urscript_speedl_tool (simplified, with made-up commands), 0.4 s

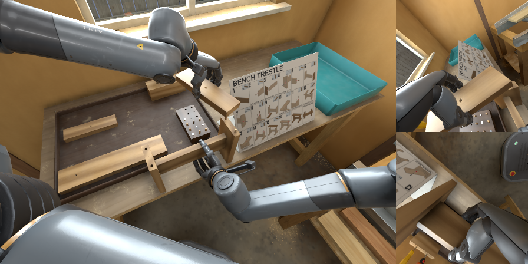R 16 555 331, -43 1 90, 1 100 0, 63, tips 17 5 124, 27 84 125, 6 84 124, -16 85 121. L 24 368 437, -1 100 1, -72 0 -69, 53, tips 16 -13 124, 27 -83 125, 6 -83 125, -16 -84 121. Base. Camera 1499, 0 80 60, 100 0 0

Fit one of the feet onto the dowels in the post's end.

right: speedl(in_tool([0.000, 0.000, 0.000, 0.00, 0.00, 0.00]), a=5)
right: rq_move(126)
right: set_thumb([0.000, 0.000, 0.000])
right: set_index([0.000, 0.000, 0.000])
right: set_middle([0.000, 0.000, 0.000])
right: set_ring([0.000, 0.000, 0.000])
left: speedl(in_tool([0.202, -0.056, 0.030, 0.00, 0.01, 0.62]), a=5)
left: rq_move(153)
left: set_thumb([0.002, 0.000, 0.000])
left: set_index([0.000, 0.000, 0.000])
left: set_middle([0.000, 0.000, 0.000])
left: set_ring([0.000, 0.000, 0.000])
set_base([0.000, 0.000, 0.000])
